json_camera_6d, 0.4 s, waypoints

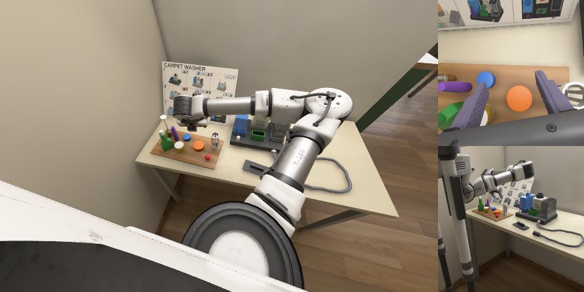R -102 -95 666, 1 8 100, 100 3 -1, 64. Base. Camera 1379, 0 -60 -80
{"arm": {"position": [-0.102, -0.095, 0.666], "rotation": [0.027, -0.996, 0.083, 1.000, 0.026, -0.014], "gripper": 0.064}, "base": [0.000, 0.000, 0.000]}

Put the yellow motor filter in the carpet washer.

{"arm": {"position": [-0.196, -0.032, 0.679], "rotation": [-0.328, -0.945, -0.004, 0.915, -0.319, 0.248], "gripper": 0.064}, "base": [0.000, 0.000, 0.000]}
